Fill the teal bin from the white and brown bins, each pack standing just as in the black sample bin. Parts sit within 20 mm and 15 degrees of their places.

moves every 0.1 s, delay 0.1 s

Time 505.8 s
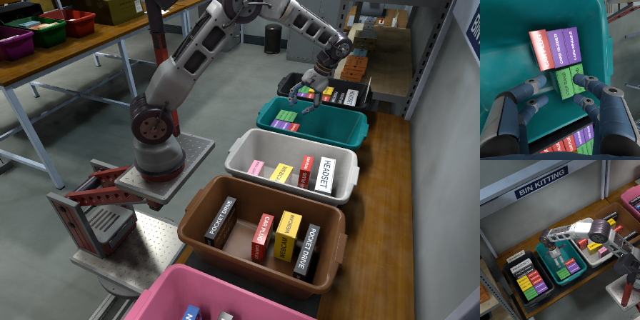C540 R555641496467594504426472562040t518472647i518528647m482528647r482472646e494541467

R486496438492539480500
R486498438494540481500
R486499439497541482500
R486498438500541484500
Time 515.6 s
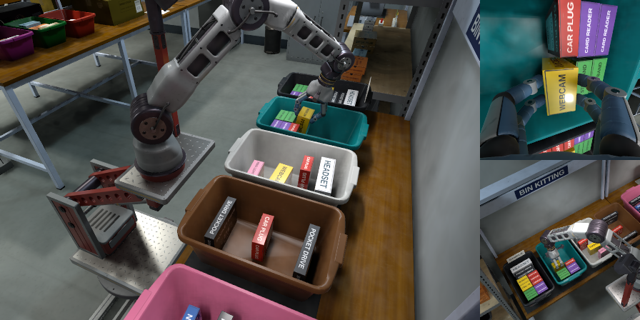C540 R563654500471595513414468540046t518469646i518531646m482531646r482469646e502548468

R499509500
hold
hold
R500501500
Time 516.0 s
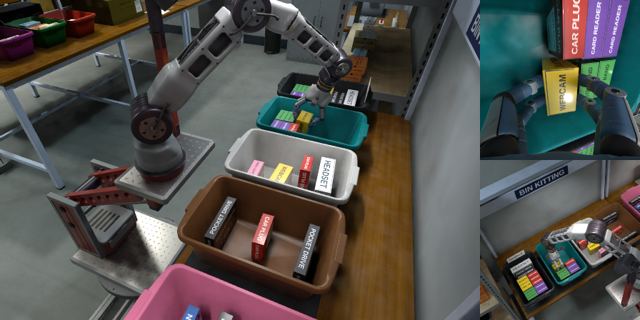C540 R562657500471595513414468540046t518469646i518531646m482531646r482469646e503550468

hold
Rt500507499i500490499m500491499r500510498
Rt500502500i500497500m500497500r500503500
Rt500499500i500501500m500501500r500499500
hold
Rt500499500r500499500
Rt500499500i500500499m500500499r500499500
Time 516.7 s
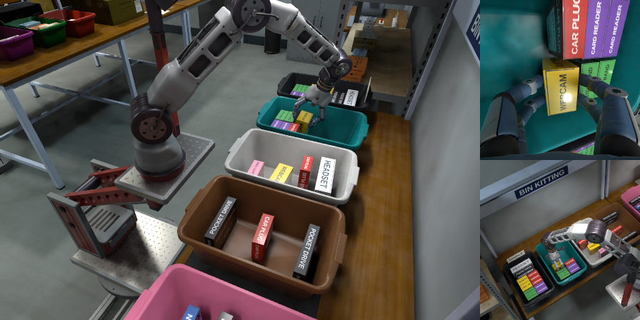C540 R562657500471595513414468540050t518468647i518533647m482533646r482467646e503550468

Rt500497500i500502500m500502500r500497500
Rt500497500r500497500
hold
Rr500499500
R500499500
R500495500
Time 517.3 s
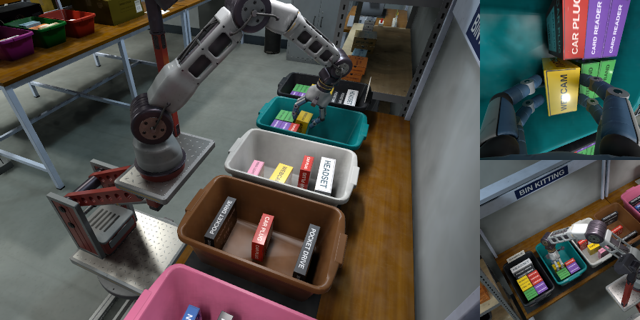C540 R562658500471595513414468540055t518465647i518535647m482535646r482465646e503550468

R501491500
R501487500
R500485499500501500500
R498476495498504499500
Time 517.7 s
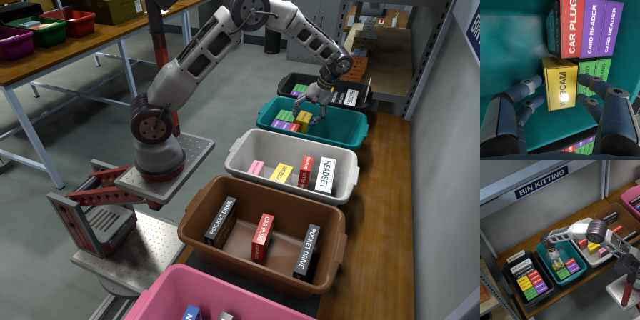C540 R562654500471595513414468540055t518464647i518535647m482535646r482465646e502549468

R495468487496508497500
R488466472492518493500
R482473456489528490500
R477483446488536487500
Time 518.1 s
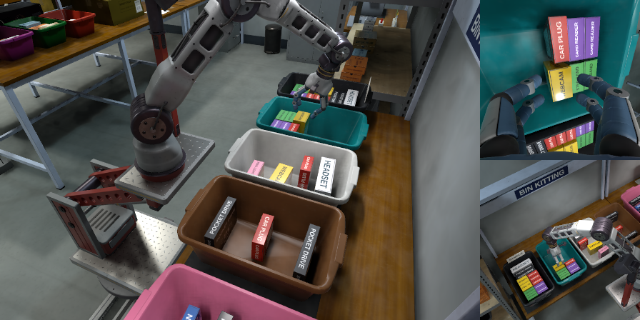C540 R560643494477597511419475553055t518464647i518535647m482535646r482465646e493540464

R476492442489539486500
R475497441492540486500
R476498440496540487500m500501500
R476498440500540488500
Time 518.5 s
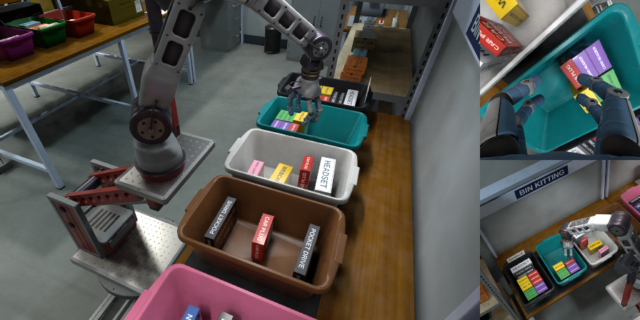C540 R551639471500600503455497589055t518464647i518535647m482535646r482465646e472526454

R476499439503540489500
R476500439506540491500
R476500439509539492500
R476500439512539494500
